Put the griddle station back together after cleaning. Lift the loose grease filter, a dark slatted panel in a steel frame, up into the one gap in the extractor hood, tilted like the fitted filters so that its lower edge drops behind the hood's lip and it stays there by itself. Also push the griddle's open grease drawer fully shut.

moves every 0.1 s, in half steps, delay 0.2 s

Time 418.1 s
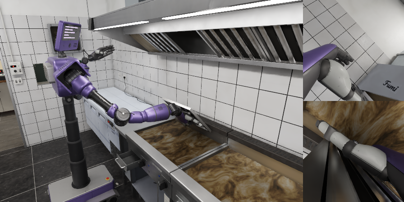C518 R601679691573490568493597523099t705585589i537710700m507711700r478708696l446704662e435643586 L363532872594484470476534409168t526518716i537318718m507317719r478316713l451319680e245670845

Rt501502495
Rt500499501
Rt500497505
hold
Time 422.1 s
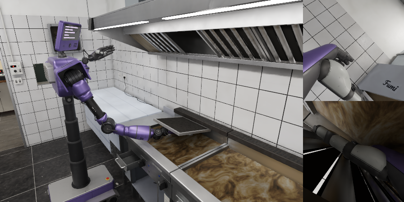C518 R580695687564434540555575537106t704578601i536710700m507710700r478708696l446704662e395683632 L364532872594484469476534409168t526518716i537318718m507317719r478316713l451319680e245670845

hold
R498480500
R500478500497498492500
R502472500
R504466500499498490500
R506460502501498488500
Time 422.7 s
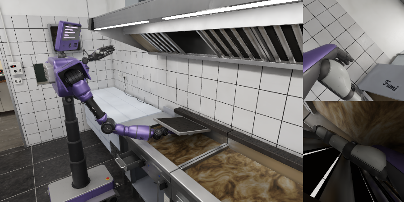C518 R580695687563434540555575537107t704578601i536710700m507711700r478708696l446704662e395683632 L364532872594484469476534409168t526518716i537318718m507317719r478316713l451319680e245670845

R508456501503498486500
R510456501
R510458501505498484500
hold
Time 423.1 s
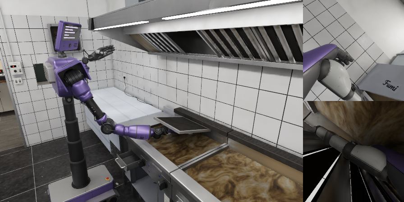C518 R580693688563435542555576535109t703577602i536712698m507712698r478709695l446704662e394683630 L364532872594484469476534409168t526518716i537318718m507317719r478316713l451319680e245670845

hold
R512460497
hold
Rt499498503i500496502m500492503
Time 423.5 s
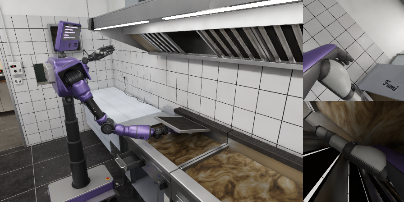C518 R580693688563435542555576535108t704577602i536712698m507711698r478709695l446704662e394683631 L364532872594484469476534409168t526518716i537318718m507317719r478316713l451319680e245670845

Rt500499501i500498501m500497501
Rt500499500i500501500m500500501r500500501
Rt501497500i500499500m500499501r500499500
R510460497509498485500t501494501i500498501r500499501
Rt502492500r500497501
